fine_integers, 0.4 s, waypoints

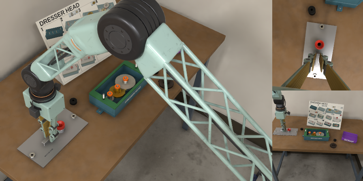R 895 56 32, 0 0 -100, -100 -2 0, 16. Camera 202 599 1249, 35 -57 -74, -81 -58 7
89532,5632,3248,22374,-21997,-8,1620

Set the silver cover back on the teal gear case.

89531,5641,3896,22382,-22007,10,0
